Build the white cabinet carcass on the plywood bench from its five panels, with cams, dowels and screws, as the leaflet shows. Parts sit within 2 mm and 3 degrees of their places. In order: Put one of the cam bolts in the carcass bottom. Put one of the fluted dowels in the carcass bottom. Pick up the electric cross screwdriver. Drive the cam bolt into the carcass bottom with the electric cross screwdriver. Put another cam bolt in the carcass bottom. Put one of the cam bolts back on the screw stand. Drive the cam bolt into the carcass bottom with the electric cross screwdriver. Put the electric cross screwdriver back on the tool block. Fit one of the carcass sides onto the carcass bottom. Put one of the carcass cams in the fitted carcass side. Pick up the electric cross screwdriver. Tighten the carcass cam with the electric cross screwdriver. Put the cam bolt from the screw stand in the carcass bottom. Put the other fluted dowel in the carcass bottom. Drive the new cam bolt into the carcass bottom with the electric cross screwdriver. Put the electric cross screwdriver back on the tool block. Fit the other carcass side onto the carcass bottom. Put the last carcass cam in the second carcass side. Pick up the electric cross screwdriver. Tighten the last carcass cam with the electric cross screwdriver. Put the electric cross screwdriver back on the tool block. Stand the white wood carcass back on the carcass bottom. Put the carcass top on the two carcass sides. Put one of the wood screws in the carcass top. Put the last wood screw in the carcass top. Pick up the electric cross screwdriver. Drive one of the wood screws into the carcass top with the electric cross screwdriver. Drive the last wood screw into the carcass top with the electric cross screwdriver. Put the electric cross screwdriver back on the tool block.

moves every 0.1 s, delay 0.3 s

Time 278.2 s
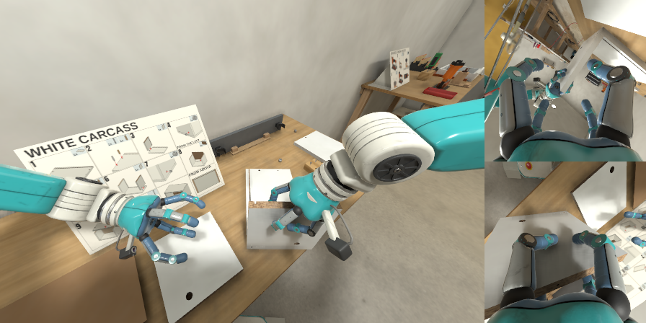C541 R522580291461592507435467568040t500473622i526500623m500527623r473500623e610505274 L477579285595528488475595521086t500550623i549500623m500450623r450500623e385509267 E502542

hold
R501493499
R503485499e505489503
R505475498
R507468498
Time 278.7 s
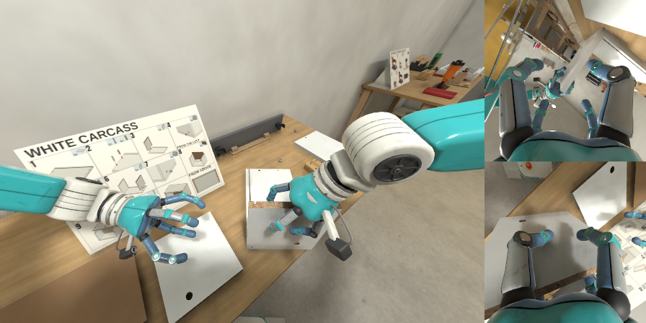C541 R523580291461592507435467568051t500468623i531500623m500532623r468500623e610505274 L477579285595528488475595521086t500550623i549500623m500450623r450500623e385509267 E502542

R508464498
R507465497
R505472498
R504482499
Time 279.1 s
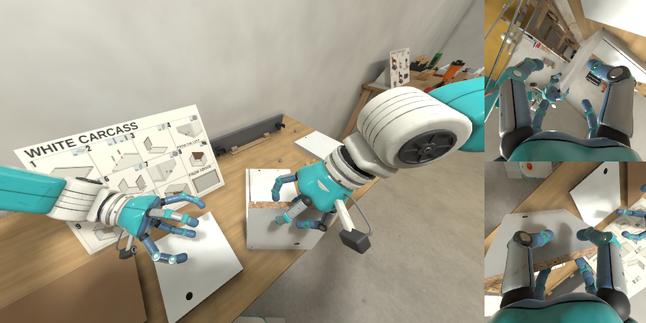C541 R525571291461592507435467568051t500468623i532500623m500532623r468500623e613498275 L477579285595528488475595521086t500550623i549500623m500450623r450500623e385509267 E502542

R502491499
hold
hold
L500491499
